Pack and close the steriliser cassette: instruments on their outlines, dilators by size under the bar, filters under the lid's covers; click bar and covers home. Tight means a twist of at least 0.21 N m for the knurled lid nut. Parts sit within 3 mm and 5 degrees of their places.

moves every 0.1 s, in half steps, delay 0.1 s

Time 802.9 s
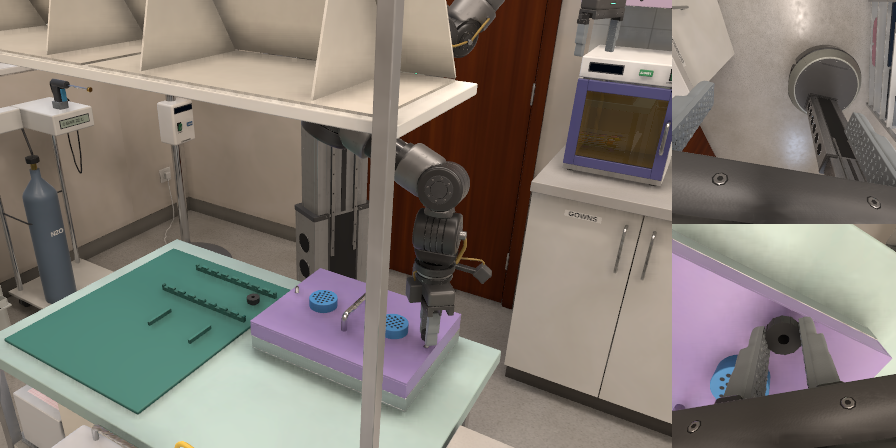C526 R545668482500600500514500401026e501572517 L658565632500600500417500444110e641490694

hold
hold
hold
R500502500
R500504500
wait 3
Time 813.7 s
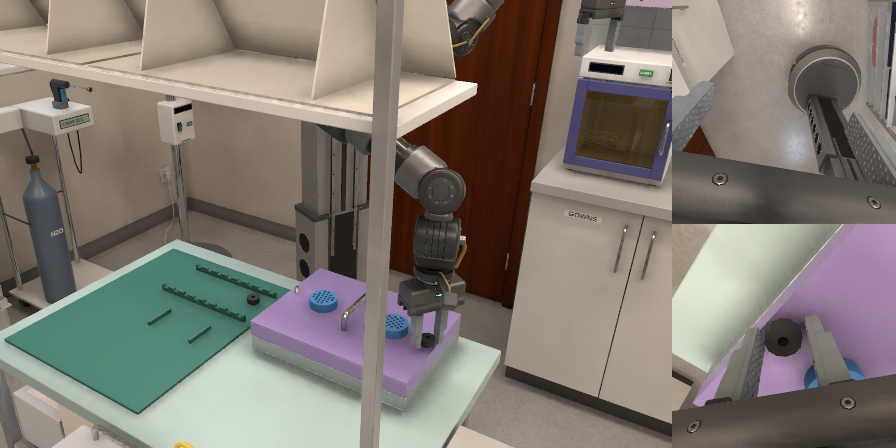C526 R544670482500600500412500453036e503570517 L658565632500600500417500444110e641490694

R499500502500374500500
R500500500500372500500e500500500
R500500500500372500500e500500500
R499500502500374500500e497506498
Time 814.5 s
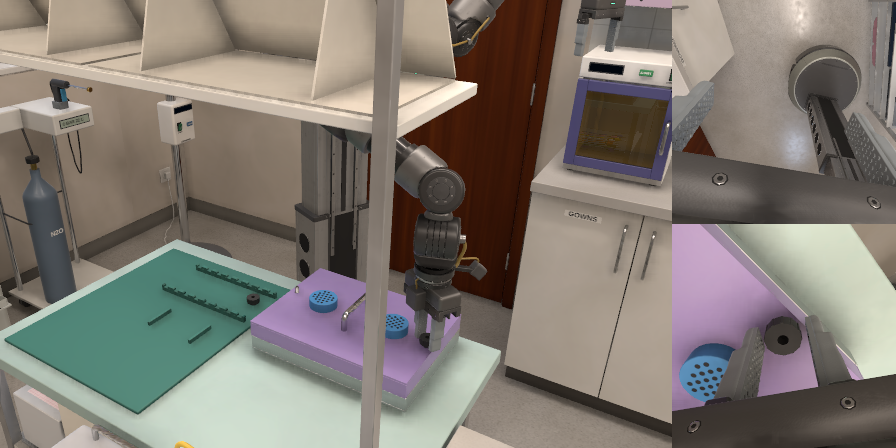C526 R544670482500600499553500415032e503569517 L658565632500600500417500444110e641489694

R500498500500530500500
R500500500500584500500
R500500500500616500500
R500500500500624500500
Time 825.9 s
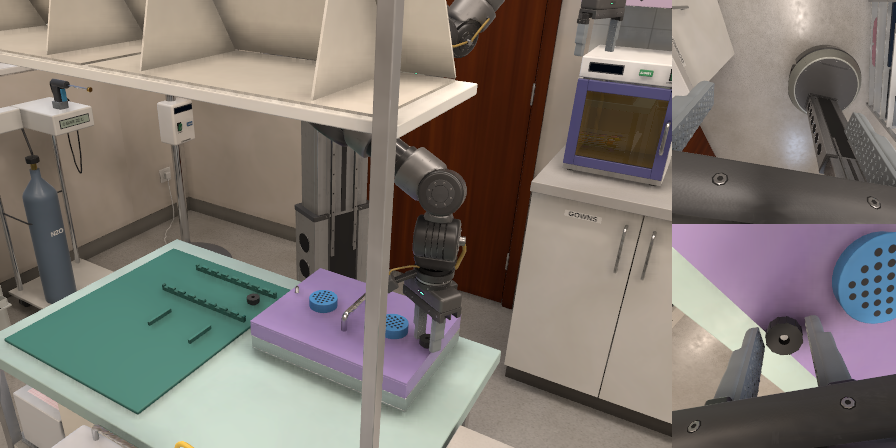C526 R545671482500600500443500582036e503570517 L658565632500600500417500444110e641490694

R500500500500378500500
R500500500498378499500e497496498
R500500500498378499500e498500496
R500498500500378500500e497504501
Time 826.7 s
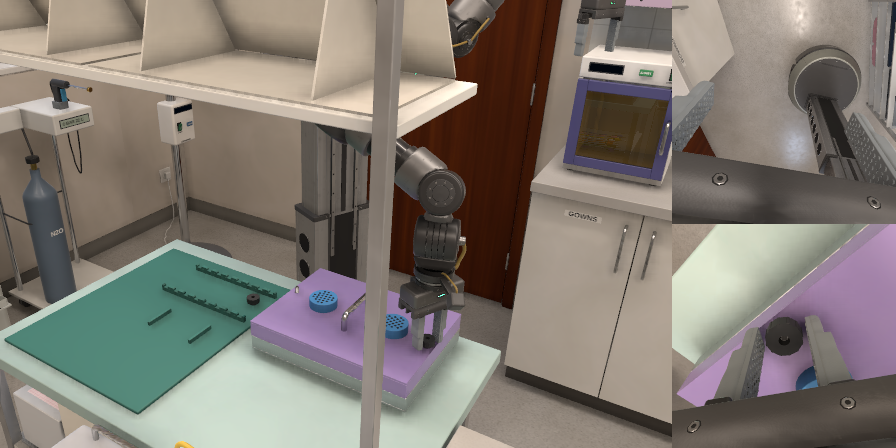C526 R545671482500600500420500441036e503570517 L658565632500600500417500444110e641490694

R500498500500378500500e500500500
R500500500500378500500e497506501
R500500500500378500500e499500502
R498500499500378500500e497502501
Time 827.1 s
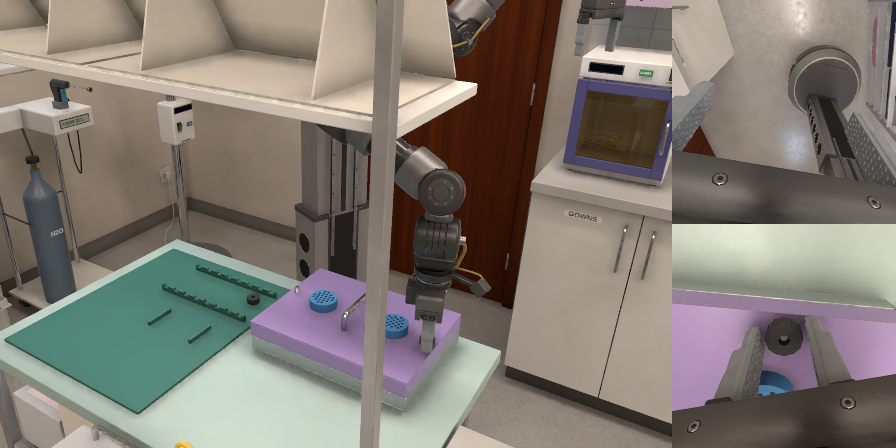C526 R545671482500600500487500401036e503570517 L658565632500600500417500444110e641490694

R500500500500384500482
R500500500500418500500
R500500500500464500500
R500498500500532500500
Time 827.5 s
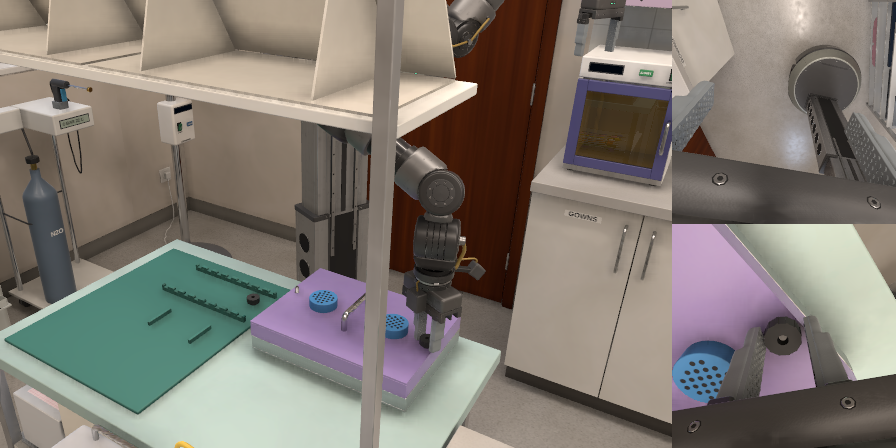C526 R544671482500600500556500417028e504569518 L658565632500600500417500444110e641490694

R500498500500584500500
R500498500500616500500
R500498500500624500500
R501498498500626500500
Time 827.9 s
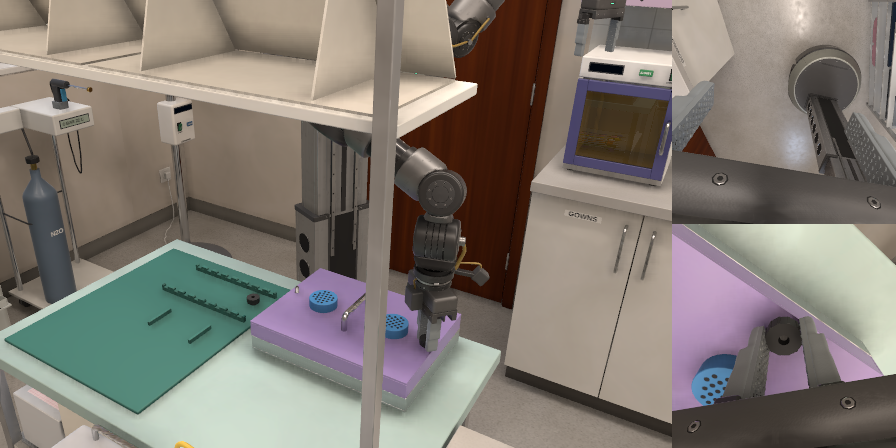C526 R544671482500600500520500402027e503572517 L658565632500600500417500444110e641490694

R501498498500626500500
R501498498498624499500
R501498498498624499500
R501498498498624499500
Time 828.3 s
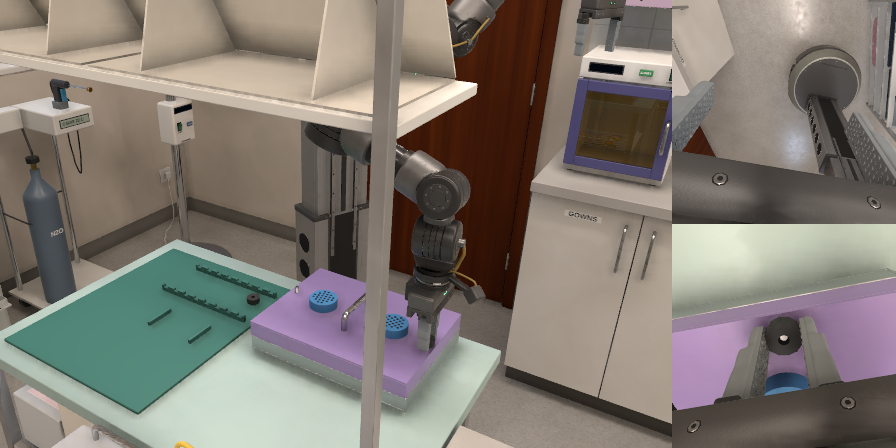C526 R544671482500600500442500419027e502576518 L658565632500600500417500444110e641490694

R501498498500626500500
R501498498500624500500
R501498498500626500500e501506503
R501498498498622499500e495496497
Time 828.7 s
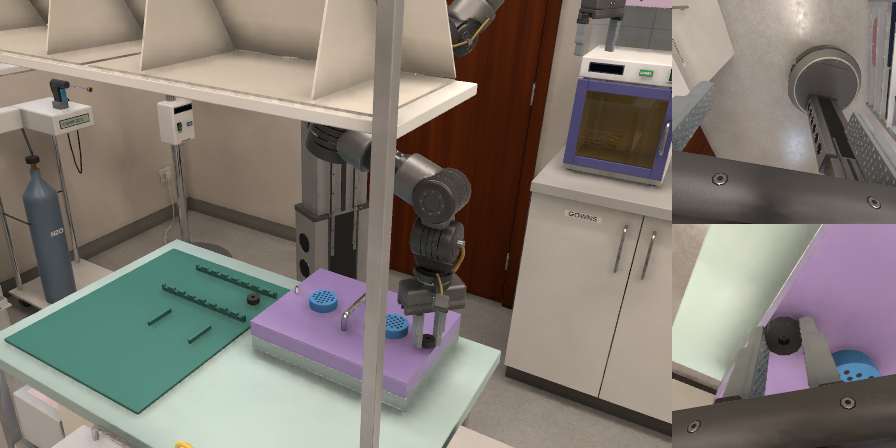C526 R544671482500600500401500487027e502580519 L658565632500600500417500444110e641490694

R499498497500622500500
R499498497500624500500e500498500
R499498497500624500500e501496498
R499498497499624502500
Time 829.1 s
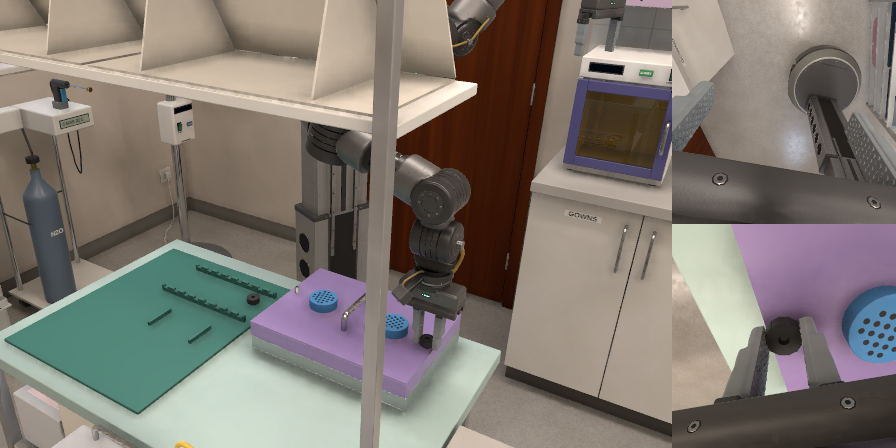C526 R544671482500600500422500563027e501581519 L658565632500600500417500444110e641490694

R498498499499624502500e500500500
R498498499500624500500e499496497
R498500499500624500500e501492498
R498500499500624500500
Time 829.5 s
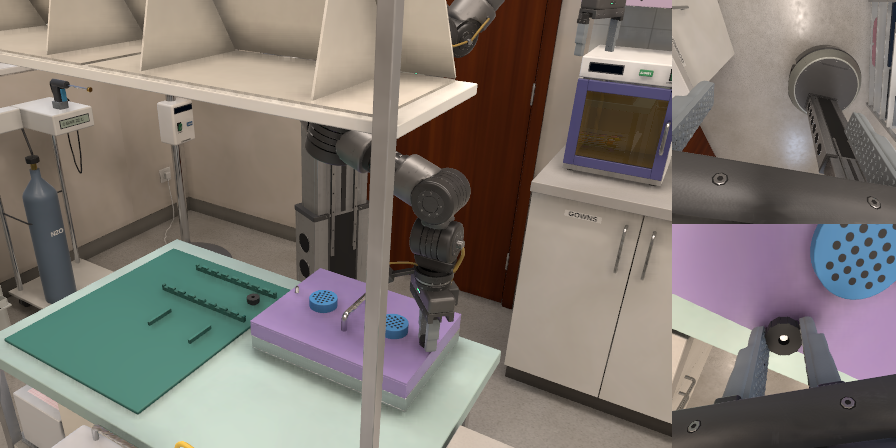C526 R544671482500600500492500600027e501580518 L658565632500600500417500444110e641490694

R500500500500626500500
R500498500500624500500
R500498500500622500500
R500500500500624500500
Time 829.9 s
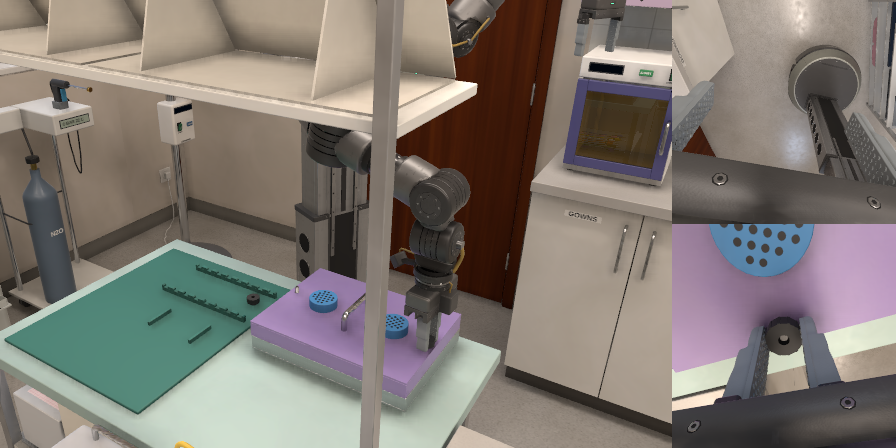C526 R544671482500600500567500574027e501582519 L658565632500600500417500444110e641490694

R500500500500624500500
R500500500500624500500
R500500500500616500500
R500500500500578500500e500502500
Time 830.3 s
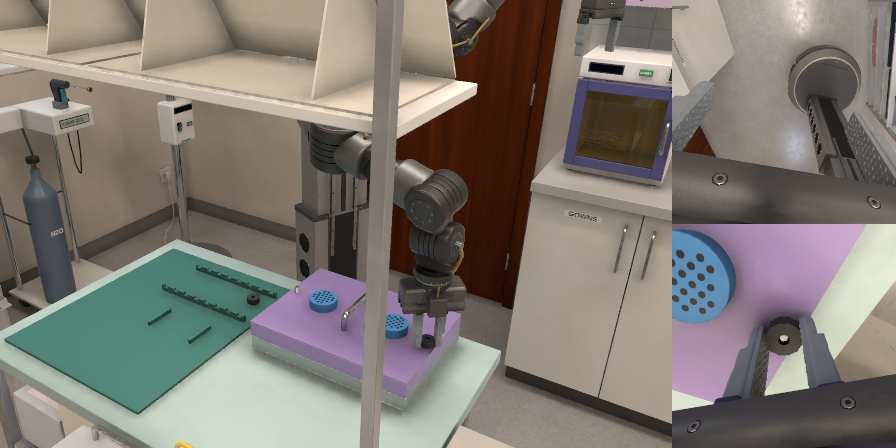C526 R544671482500600500600500502027e501586520 L658565632500600500417500444110e641490694

R500498500500536500500
hold
hold
hold
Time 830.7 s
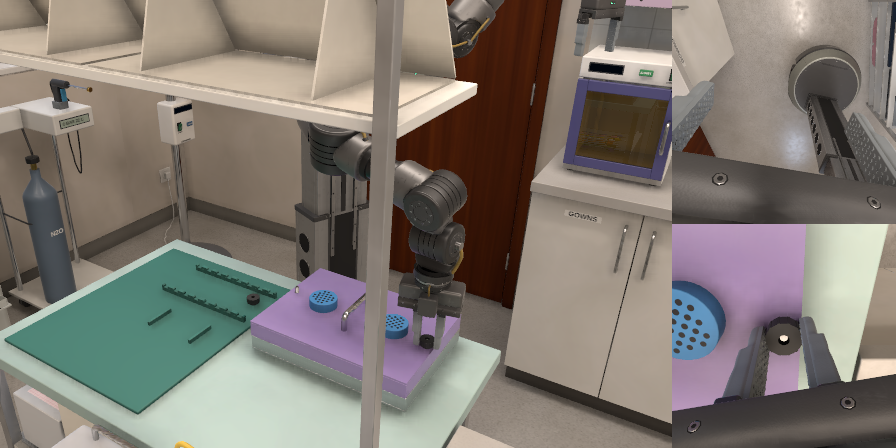C526 R544671482500600500595500468027e501586520 L658565632500600500417500444110e641490694

R500498500500496500510
R500498500500486500509
R500498500500450500500
R500500500500412500500
R500502500500386500500
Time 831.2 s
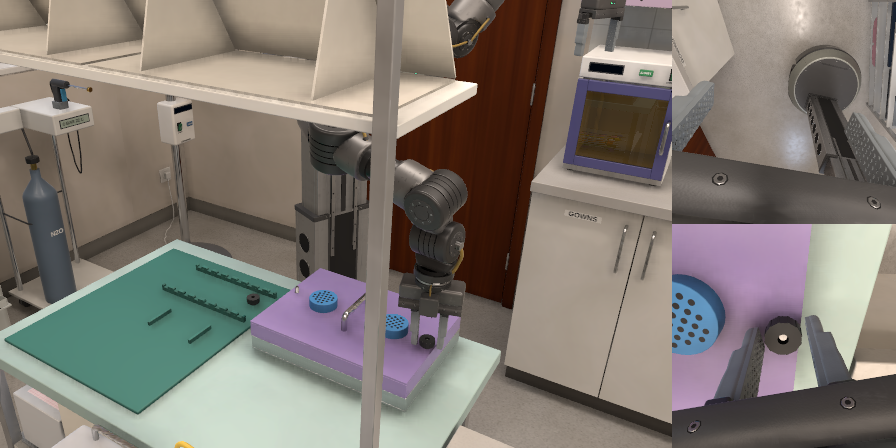C526 R545671482500600500598500479036e501585520 L658565632500600500417500444110e641490694

R500500500500382500500
R500498500500382500500
R499498502500382500500
R500500500500380500500e502472494
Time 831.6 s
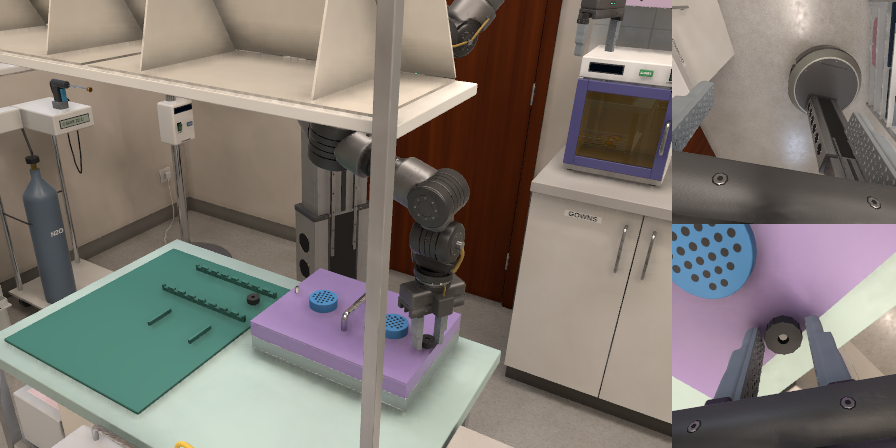C526 R545671482500600500586500551036e501583519 L658565632500600500417500444110e641490694

R500500500500380500500
R498500499500380500500
R499500502500382500500
R499500502500382500500
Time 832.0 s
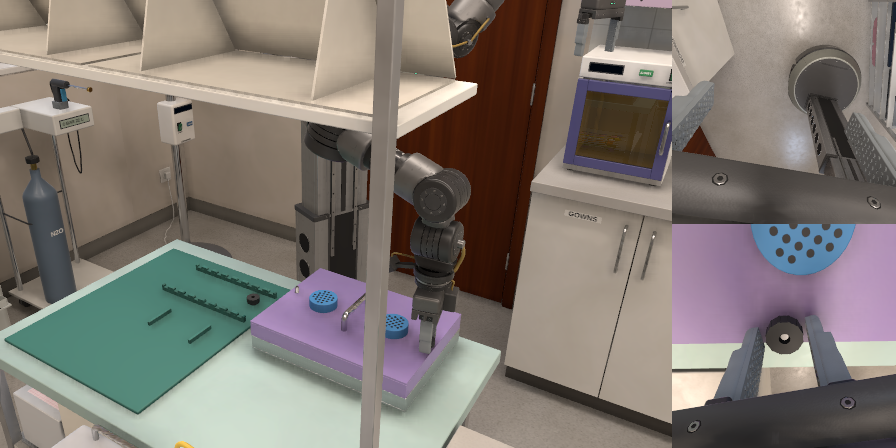C526 R545671482500600500524500597036e501579518 L658565632500600500417500444110e641490694

R500498500500382500500
R500500500500382500500
R501498498500382500500
R500500500500380500500
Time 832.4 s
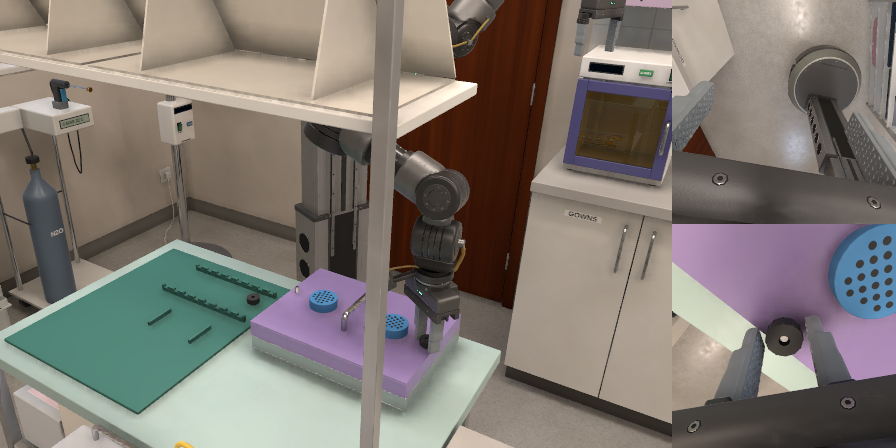C526 R544671482500600500450500587036e502575518 L658565632500600500417500444110e641490694

R500500500500382500500
R498500499498382499500
R500500500498382499500
R500498500500382500500e502494501
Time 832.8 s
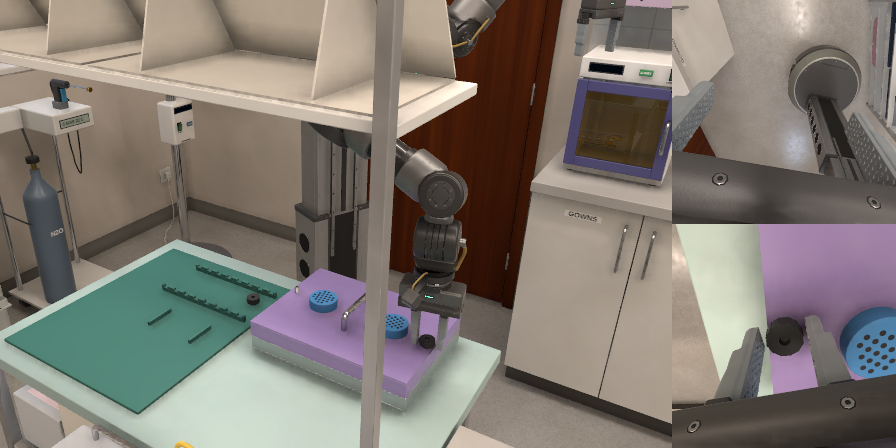C526 R544671482500600500403500526036e503571518 L658565632500600500417500444110e641490694

R500500500500382500500e499504502
R500500500500380500500
R498500499500382500500e500498500
R500498500500380500500e500500500
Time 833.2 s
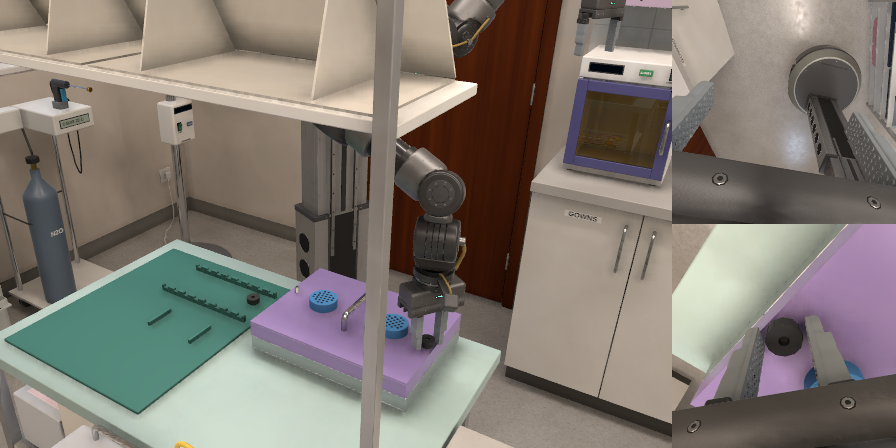C526 R544671482500600500413500451036e503570518 L658565632500600500417500444110e641490694

R500500500500382500500e497506501
R499500502500382500500e497500501
R499500502500388500482
R500500500500420500500e499498502
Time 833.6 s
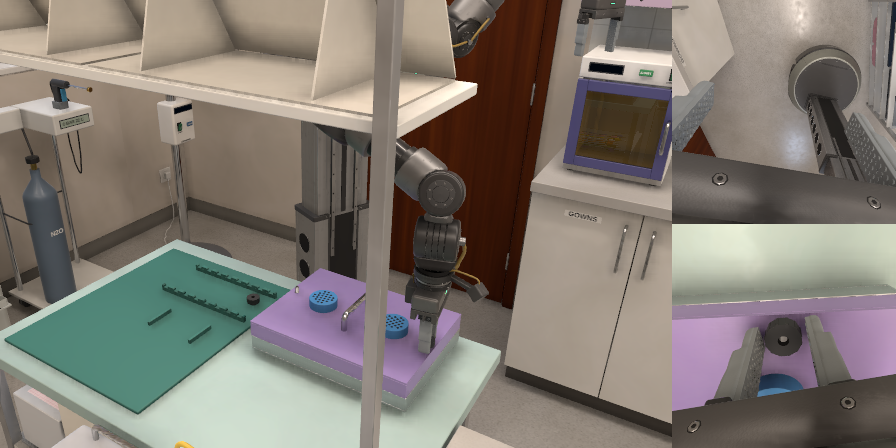C526 R544671482500600500472500404036e503571518 L658565632500600500417500444110e641490694

R500500500500458500500
R500500500500486500500
hold
hold
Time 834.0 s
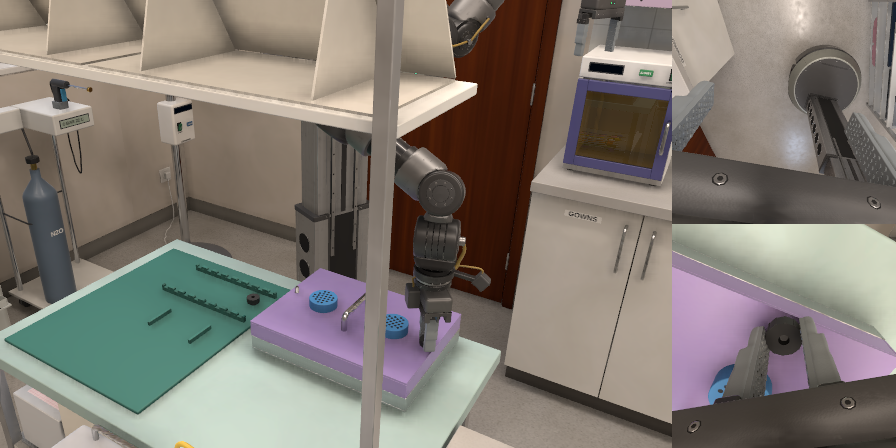C526 R544671482500600500509500400027e503570518 L658565632500600500417500444110e641490694

hold
hold
R500500500500544500500
R501500498500586500500
R501500498500614500500
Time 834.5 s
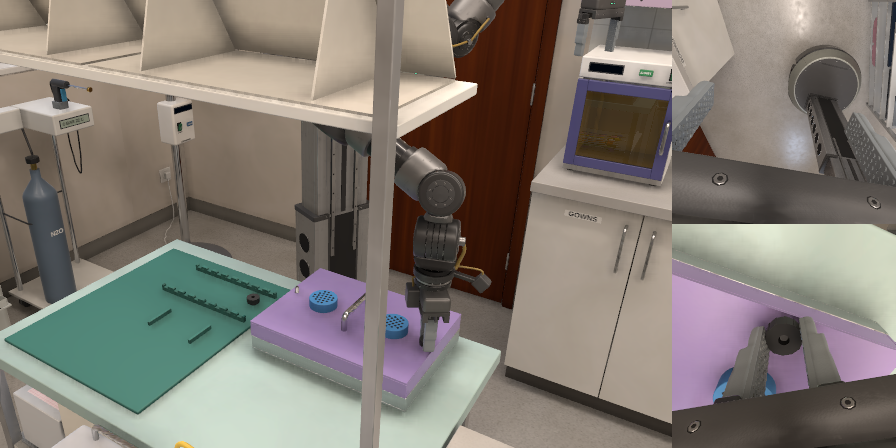C526 R544671482500600500494500400027e503570518 L658565632500600500417500444110e641490694

R501500498500616500500
R501500498500618500500
R501500498500618500500
R501500498500620500500
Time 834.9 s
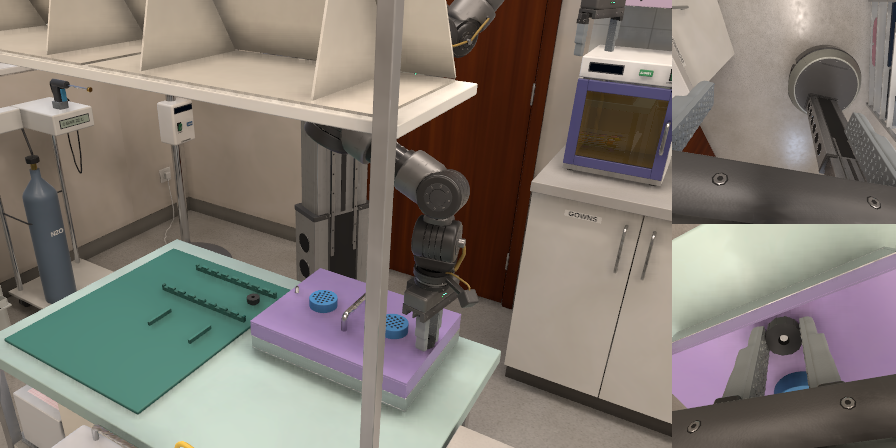C526 R544671482500600500427500432027e502575518 L658565632500600500417500444110e641490694

R501500498500618500500
R501500498500618500500
R501500498500618500500
R501500498500618500500e498508503
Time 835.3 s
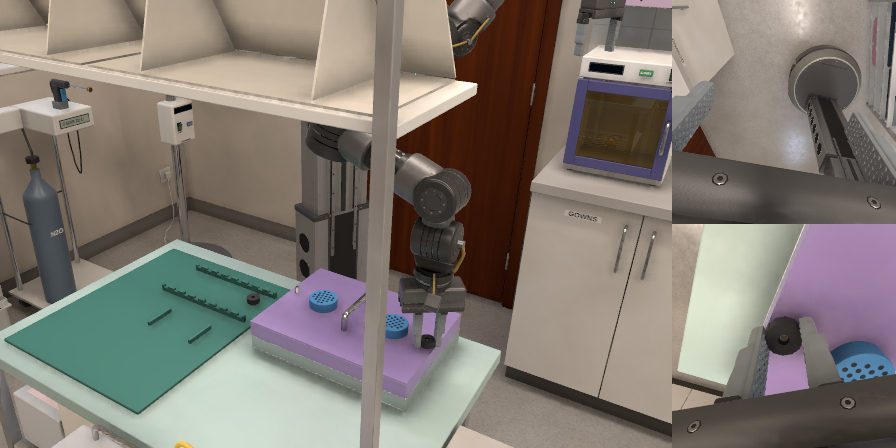C526 R544671482500600500400500502027e502579518 L658565632500600500417500444110e641490694

R501500498500618500500
R501500498500618500500e500500500
R501500498500614500500e497496501
R498500499499592502500
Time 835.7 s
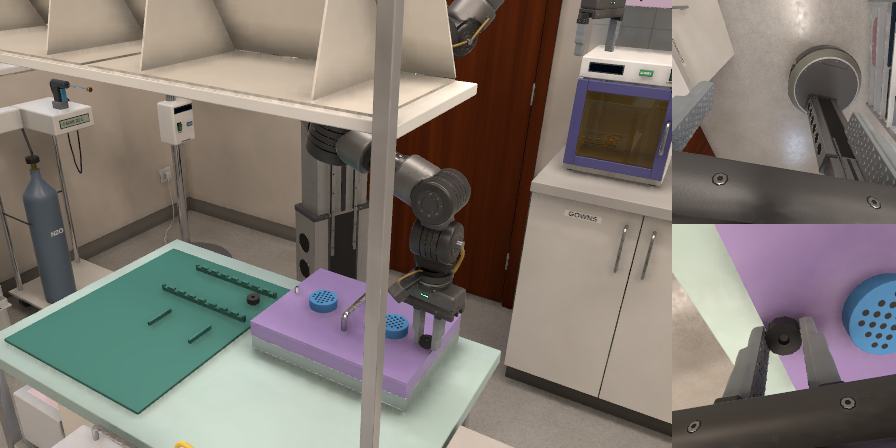C526 R544671482500600500429500571027e501581519 L658565632500600500417500444110e641490694

R498500499499570502500
R500500500500552500500e498498499
R500500500500548500500
R500500500500548500500
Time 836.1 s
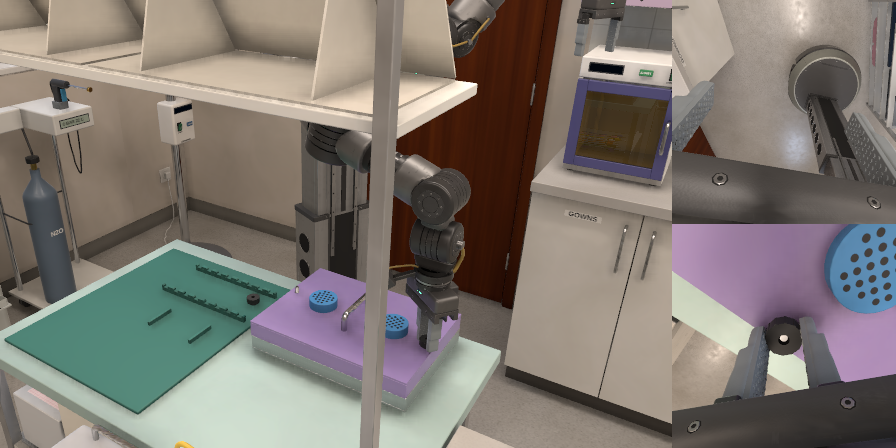C526 R544671482500600500468500595027e501581518 L658565632500600500417500444110e641490694

R500500500500548500500
R500500500500548500500e500496500
R500500500500546500500
R500500500500546500500
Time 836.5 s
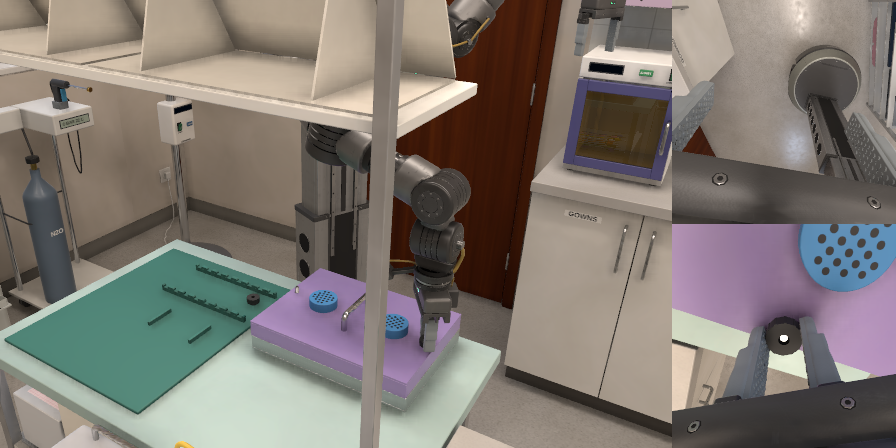C526 R544671482500600500499500600027e501581519 L658565632500600500417500444110e641490694

R500500500500548500500
R500500500500548500500e501496498
R500500500500548500500
R500500500500548500500
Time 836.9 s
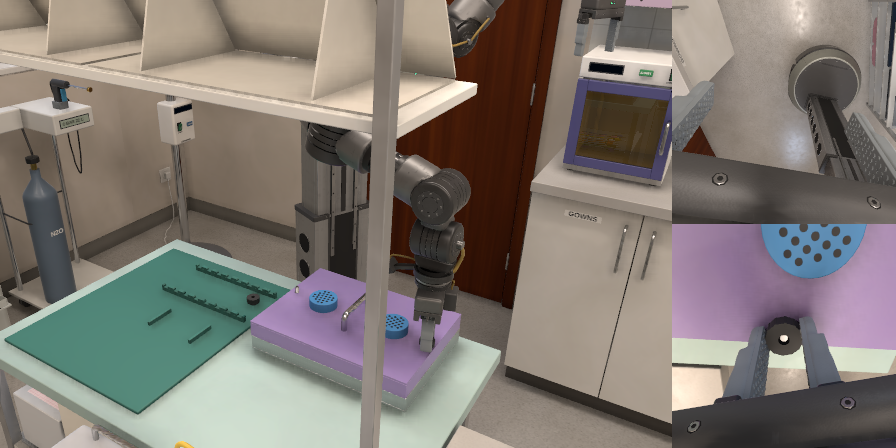C526 R544671482500600500530500596027e501581519 L657565632500600500417500444110e641490694

R500500500500546500500
R500500500500538500500
R500500500500526500500
R499500502500490500500
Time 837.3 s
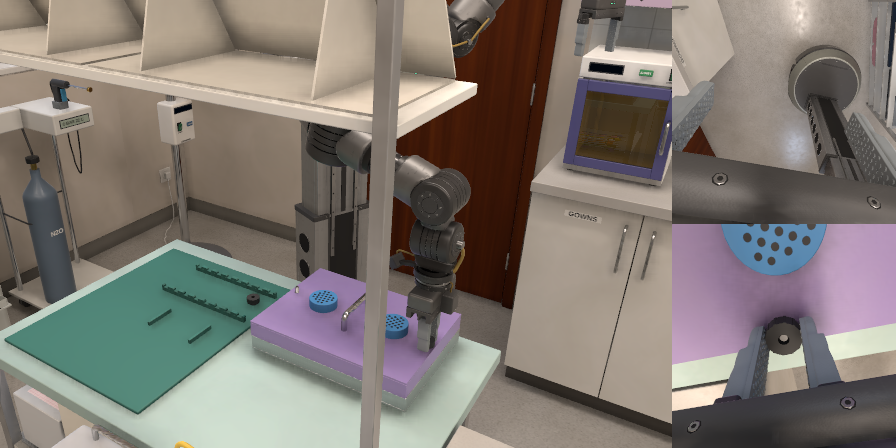C526 R545671482500600500554500584027e501581519 L658565632500600500417500444110e641490694

hold
hold
hold
hold
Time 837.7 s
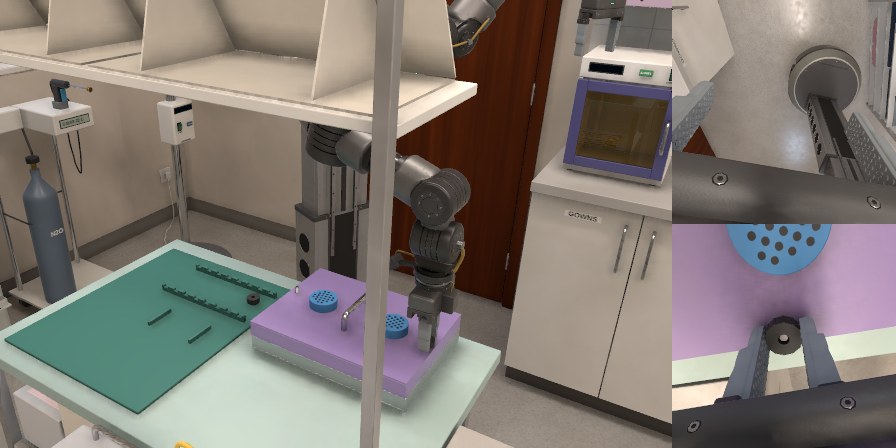C526 R545671482500600500549500587027e501581519 L658565632500600500417500444110e641490694

R499500502500514500500
R499500502500528500500
R499500502500528500500
R500500500
hold
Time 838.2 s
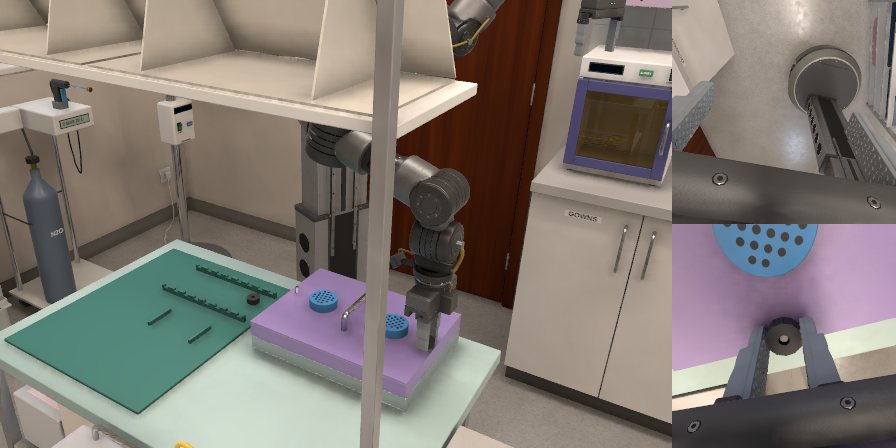C526 R544671482500600500559500581026e501582519 L658565632500600500417500444110e641490694

hold
hold
R500500500500514500500
R500500500500526500500
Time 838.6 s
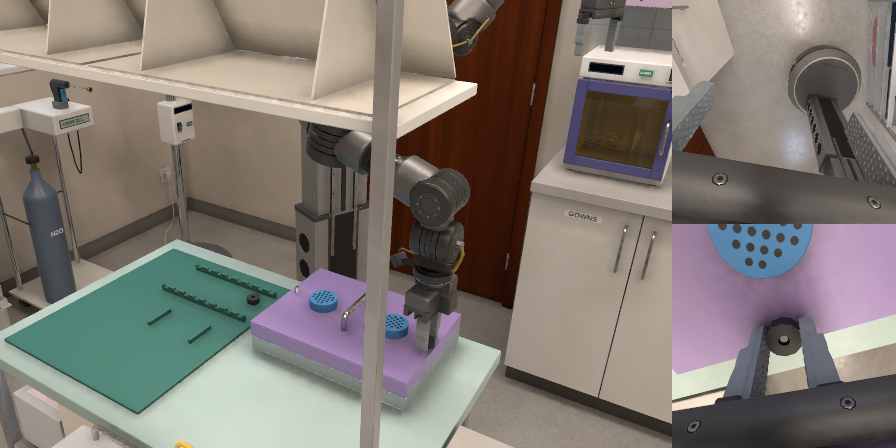C526 R544671482500600500560500580026e501582519 L658565632500600500417500444110e641490694

R500500500500524500500
hold
hold
hold
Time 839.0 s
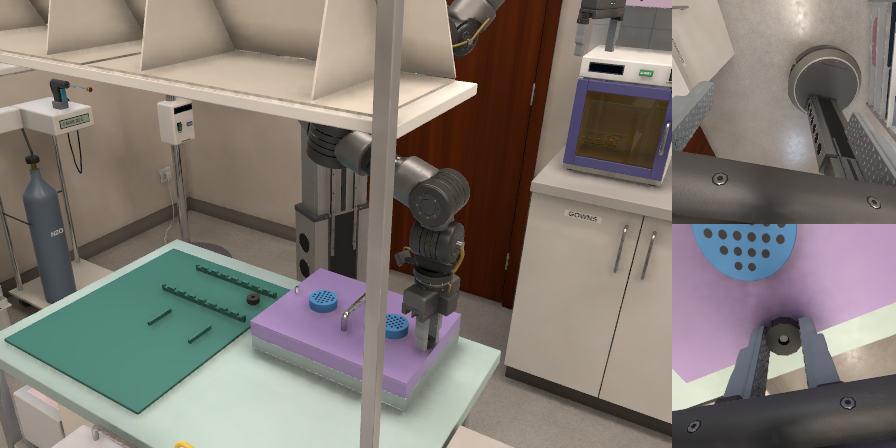C526 R544671482500600500569500572026e501582519 L658565632500600500417500444110e641490694

R500500500500510500500
R500500500500516500500
R500500500500516500500
hold
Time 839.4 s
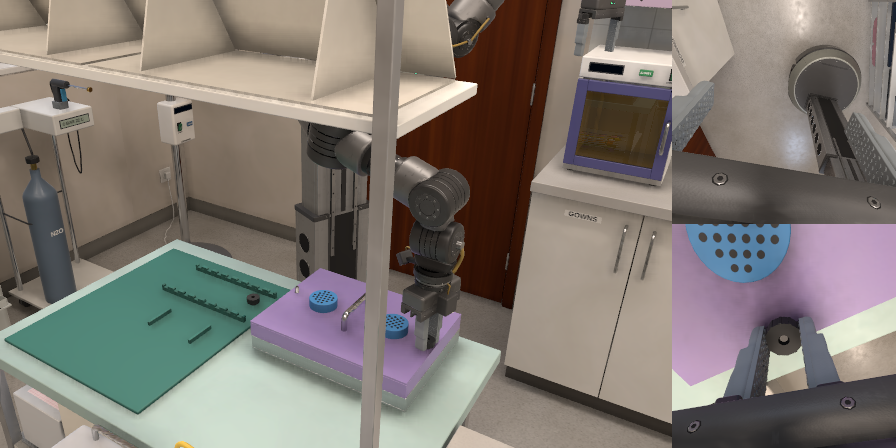C526 R544671482500600500573500568026e501583519 L658565632500600500417500444110e641490694

hold
hold
R500500500500502500510
R500500500500502500507
hold
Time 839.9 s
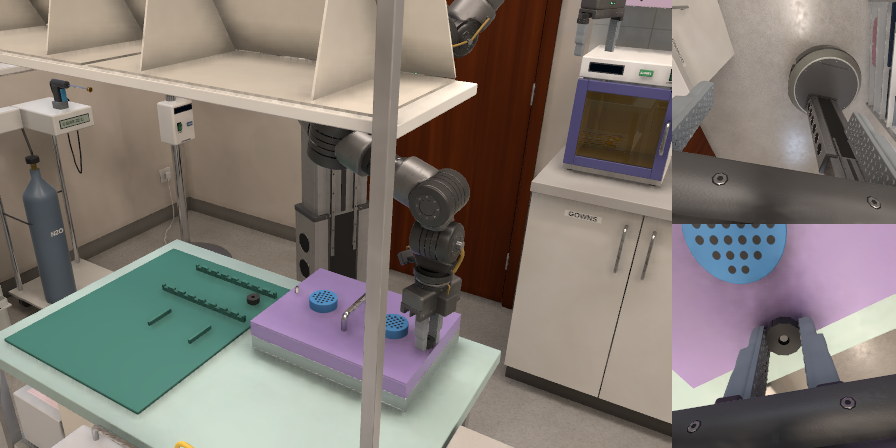C526 R544671482500600500575500567031e501583519 L658565632500600500417500444110e641490694

hold
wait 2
R499484502
R496464502500498500500
R484440509500488500500e453458480
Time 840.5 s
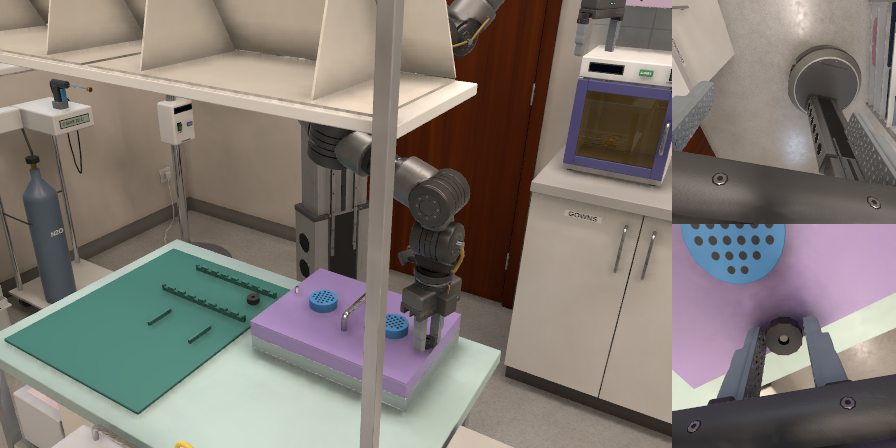C526 R544671482500600500575500566033e501583519 L658565632500600500417500444110e641490694

R464434521500476500500e426442471
R434448540500458500500e391436468
R410474557500442500503e377438474
R393492567502432501500e379444482
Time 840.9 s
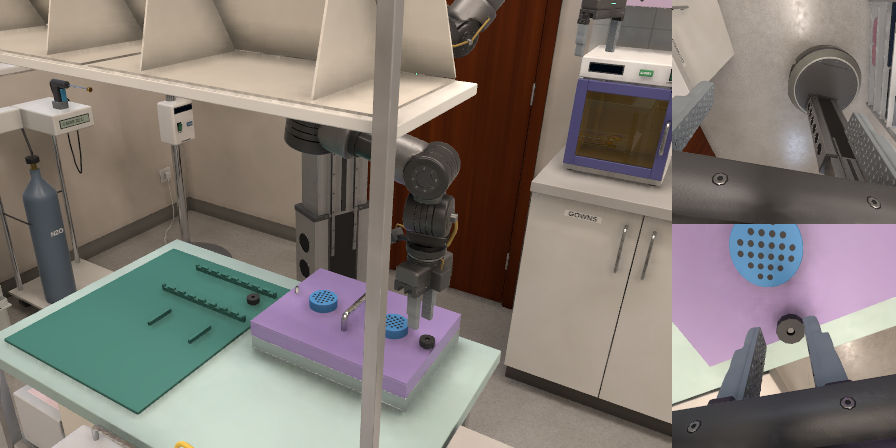C526 R539660486500600499565501576033e488573514 L658565632500600500417500444110e641490694

R391500570503428499500e382456492
R394502570503428499500
R395502568503428499500
R396500567502428501500
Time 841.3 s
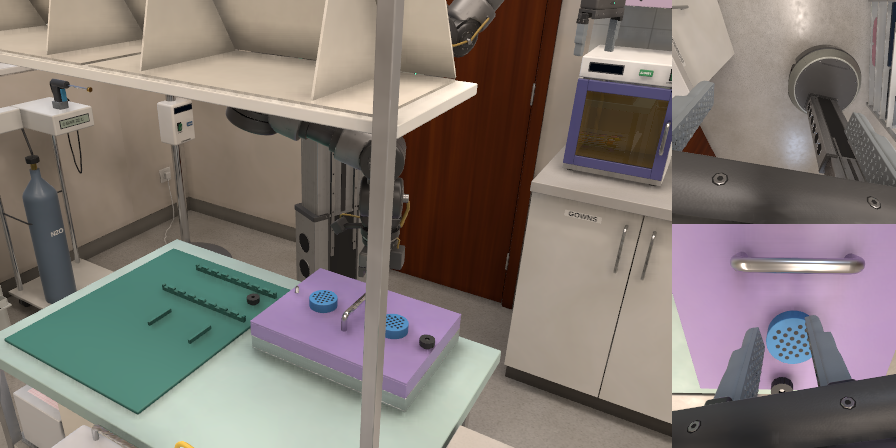C526 R519659498500600499525501597036e465565512 L657565632500600500417500444110e641490694

R394500566502428501500
R393500567502428501500
R393500567502430501503
R395500568500430500500e398496539
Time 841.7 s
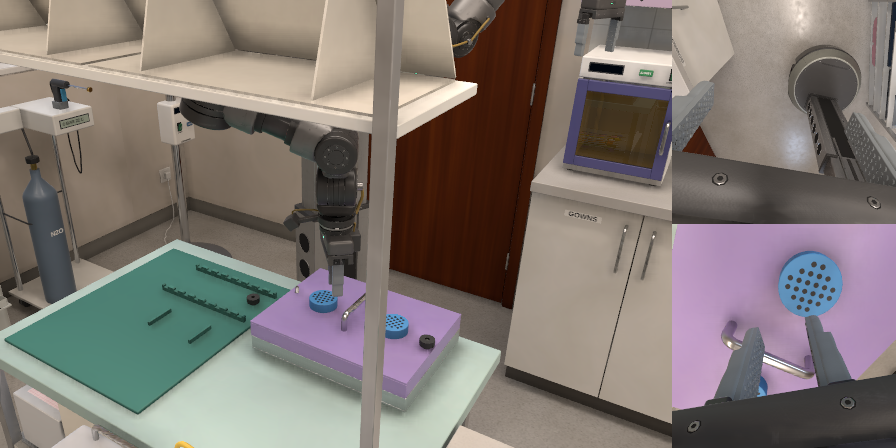C526 R499659511500600500478500598036e445564516 L658565632500600500417500444110e641490694

R395500568500430500500e396492545
R397500568500430500500
R396500567502430501500
R396500567502428501500
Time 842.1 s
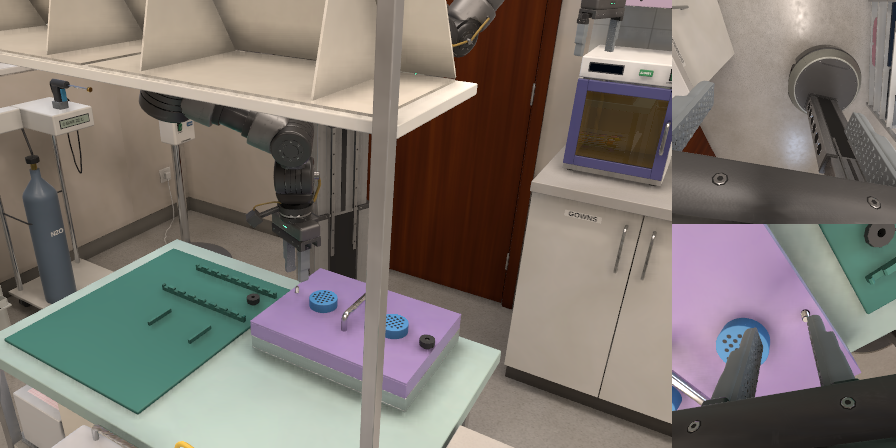C526 R480659524500600499437501578039e425563524 L658565632500600500417500444110e641490694

R398506563502432501500
R413524556500440500500
R433542544500454500500
R460548526500472500500
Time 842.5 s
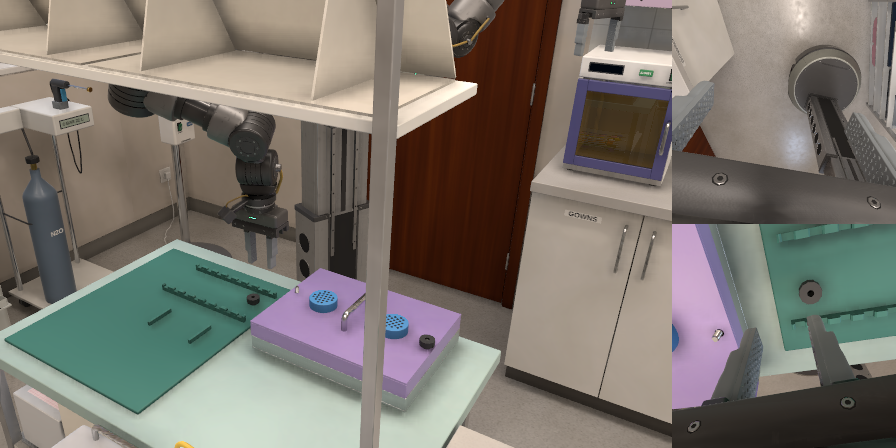C526 R461660536500600500410500544039e406565538 L657565632500600500417500444110e641490694

R484540509
R497524501
R501510498
hold
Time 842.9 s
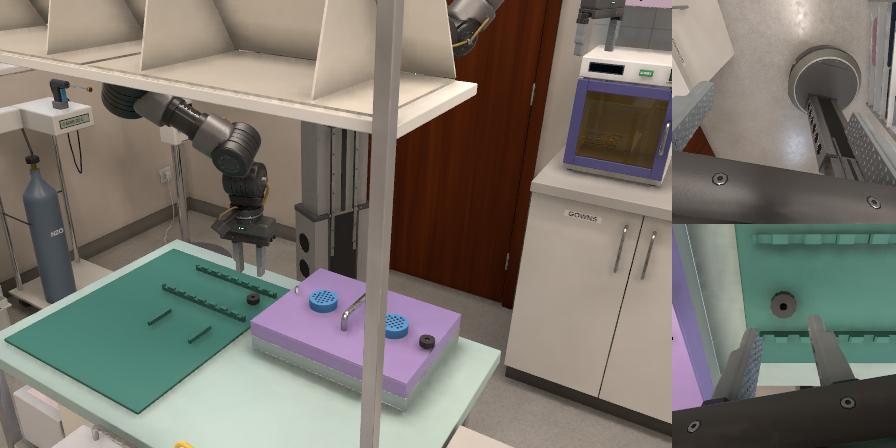C526 R456668539500600500405500532039e403567542 L658565632500600500417500444110e641490694

hold
hold
hold
R502512501
